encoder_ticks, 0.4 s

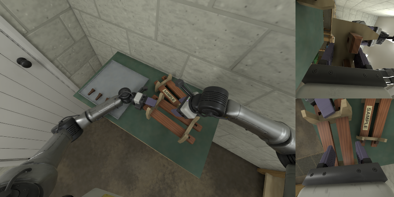R joints 68 40 -71 125 -108 79 15, 433 -77 233, 16 38 -91, 91 -41 -1, 56. L joints 28 32 -48 94 -44 57 0, 446 42 145, -15 -99 7, 4 7 100, 55. Torso joints 624. Base. Head 15 64. Camera 220 16 702, 42 11 -90, 25 -97 0
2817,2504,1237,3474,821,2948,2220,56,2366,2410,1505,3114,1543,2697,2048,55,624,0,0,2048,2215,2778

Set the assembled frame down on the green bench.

2805,2490,1215,3459,794,2938,2220,56,2363,2408,1508,3112,1550,2700,2045,46,624,0,0,2048,2213,2778
